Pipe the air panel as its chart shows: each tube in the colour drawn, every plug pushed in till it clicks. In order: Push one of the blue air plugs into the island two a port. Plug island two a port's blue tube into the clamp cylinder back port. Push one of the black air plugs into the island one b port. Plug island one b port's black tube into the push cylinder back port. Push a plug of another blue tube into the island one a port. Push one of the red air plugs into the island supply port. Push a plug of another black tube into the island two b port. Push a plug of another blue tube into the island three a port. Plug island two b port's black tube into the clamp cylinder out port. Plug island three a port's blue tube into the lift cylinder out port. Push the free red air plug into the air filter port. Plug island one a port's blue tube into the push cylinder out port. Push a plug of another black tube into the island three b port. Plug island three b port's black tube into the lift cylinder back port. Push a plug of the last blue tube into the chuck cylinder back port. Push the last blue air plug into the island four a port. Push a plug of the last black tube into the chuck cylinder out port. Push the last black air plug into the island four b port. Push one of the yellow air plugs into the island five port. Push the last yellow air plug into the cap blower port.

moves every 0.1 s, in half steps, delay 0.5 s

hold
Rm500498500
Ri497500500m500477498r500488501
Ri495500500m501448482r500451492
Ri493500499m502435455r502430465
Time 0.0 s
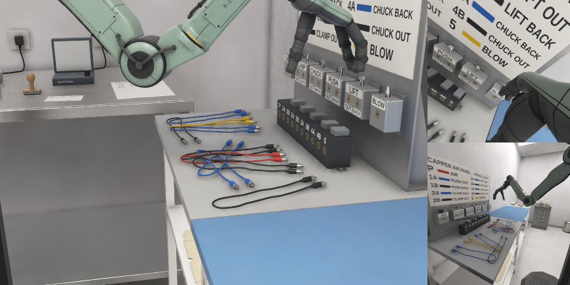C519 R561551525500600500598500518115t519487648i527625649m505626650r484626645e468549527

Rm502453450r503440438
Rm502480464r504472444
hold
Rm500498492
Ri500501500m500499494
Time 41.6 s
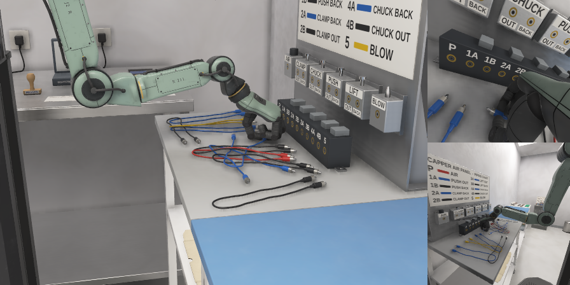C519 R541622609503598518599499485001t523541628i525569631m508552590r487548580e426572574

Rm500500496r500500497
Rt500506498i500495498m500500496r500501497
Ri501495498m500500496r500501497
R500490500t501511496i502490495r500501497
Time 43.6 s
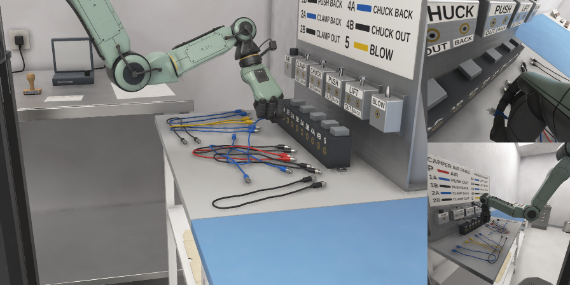C519 R543606611505596528536524410000t522543628i525567630m508554576r486552567e448565586

R511506501
Rt504520489i504481487
Rt504516492i503484491m500501499r500501499
Rt503511494i502488493m500501498r500501498
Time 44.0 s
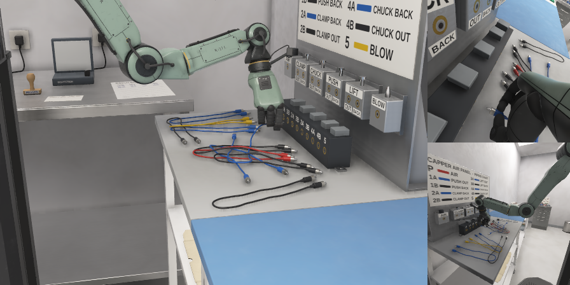C519 R548612612510595531510530405000t522543628i525567630m508554576r486552567e456560589

Rt503509496i502490495r500501499
hold
Rm500499501r500499501
hold
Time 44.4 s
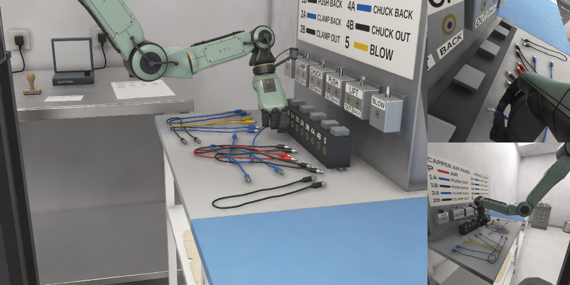C519 R550613613510594532510531405000t522543628i525567630m508554576r486552567e459559590

hold
hold
hold
hold
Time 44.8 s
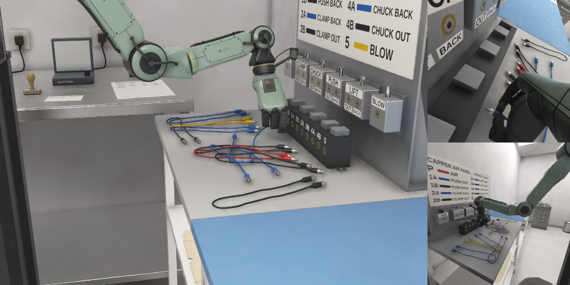C519 R550614613510594532510531405000t523543628i525568632m508555574r486553566e458559590

hold
hold
hold
hold
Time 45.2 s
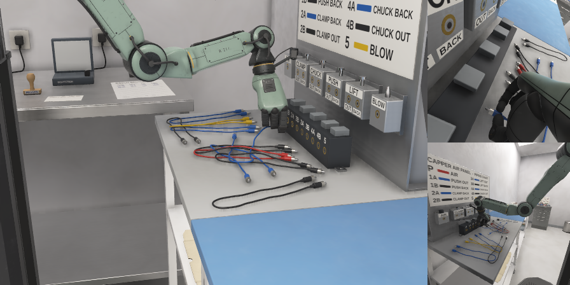C519 R550613613510594532510531405000t523543629i526567632m508554575r486552567e458559590

hold
hold
hold
hold
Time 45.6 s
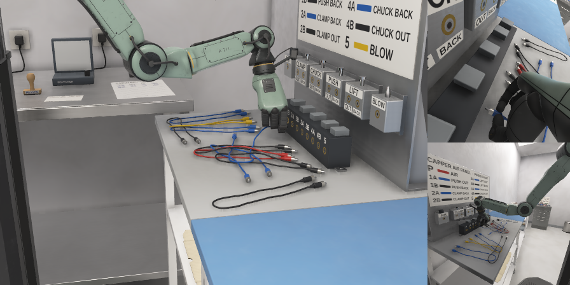C519 R550613613510594532510531405000t523543629i526567632m508554575r486552567e458559590

hold
hold
hold
hold
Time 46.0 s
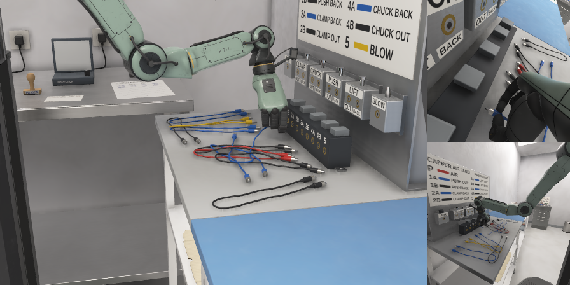C519 R550613613510594532510531405000t523543629i526567632m508554575r486552567e458559590

hold
hold
hold
Ri501489493
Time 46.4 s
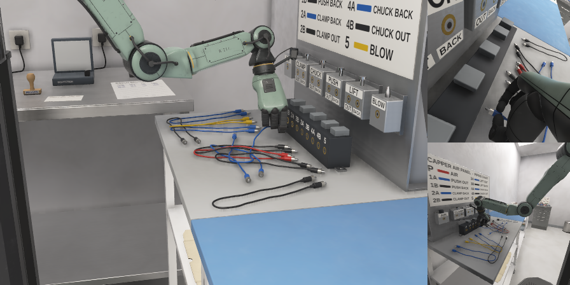C519 R550613613510594532510531405000t523543629i526567632m508554575r486552567e458559590

hold
hold
hold
hold
R503498500499498498500
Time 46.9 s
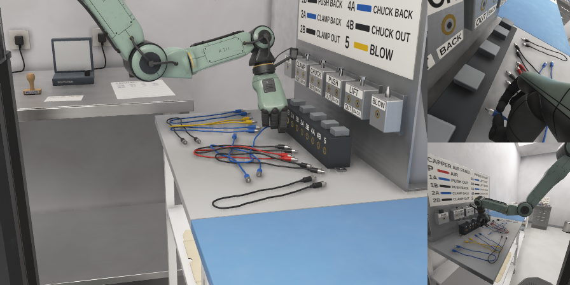C519 R550613613510594532510531405000t523543629i526567632m508554575r486552567e458559590

R504496499499496493500
R506496501501496489500t502511495i503488493
R506494501500494487500t502513493i503486491
R508494501500494487500t501510495i502490493
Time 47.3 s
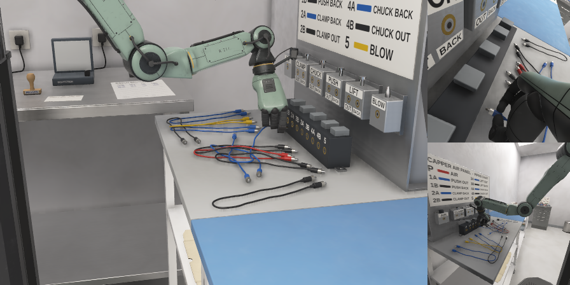C519 R550613613510594532510531405000t523542629i524567631m508554575r486552567e458559590

R508498501501496492500i500489493
R508498501501498494500
R510498502
R510500502
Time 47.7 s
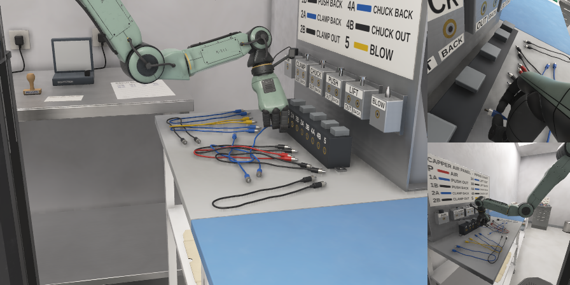C519 R552613613515594532514530406000t524542629i526567631m508554575r486552567e457560589

R510498502t502512494i502488493
R508498504t502514492i502486491
Rt503517491i503484490
Rt503519489i501481487
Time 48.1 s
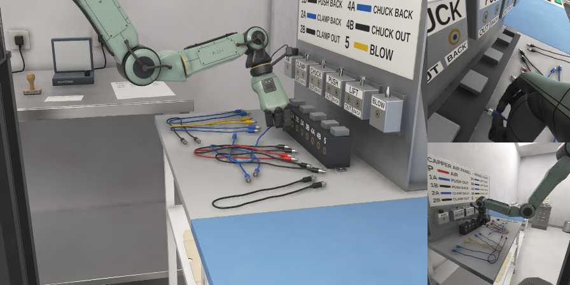C519 R553612613519593533519529406000t523542629i525567631m508554575r486552567e454561588

Rt504520488i498478484
Rt505522487i503477483
Rt504519489i503480486
Rt504522487i504478484
